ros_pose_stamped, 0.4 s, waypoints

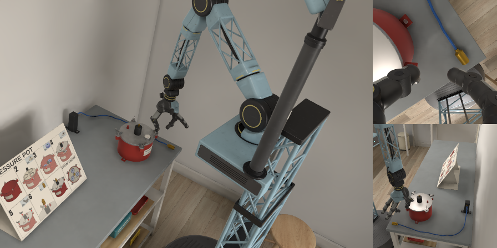R 563 -106 149, -1 0 -100, -50 -87 0, 37, tips 0 -33 176, 30 123 159, 0 28 178, -30 124 157. Camera -314 1270 1355, 39 -72 -58, -77 -60 23
pose: {position: {x: 0.5632, y: -0.1058, z: 0.1492}, orientation: {x: -0.966, y: 0.258, z: 0.003, w: 0.000}}
gripper: {position: 0.0371}
thumb: {thumb_x: 0.0000, thumb_y: -0.0328, thumb_z: 0.1765}
index: {index_x: 0.0303, index_y: 0.1229, index_z: 0.1587}
middle: {middle_x: 0.0000, middle_y: 0.0276, middle_z: 0.1783}
ring: {ring_x: -0.0303, ring_y: 0.1245, ring_z: 0.1568}

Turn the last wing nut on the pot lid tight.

pose: {position: {x: 0.5361, y: -0.0689, z: 0.1483}, orientation: {x: -0.961, y: 0.275, z: 0.002, w: 0.001}}
gripper: {position: 0.0345}
thumb: {thumb_x: 0.0000, thumb_y: -0.0294, thumb_z: 0.1764}
index: {index_x: 0.0303, index_y: 0.1250, index_z: 0.1566}
middle: {middle_x: 0.0000, middle_y: 0.0279, middle_z: 0.1784}
ring: {ring_x: -0.0303, ring_y: 0.1243, ring_z: 0.1570}
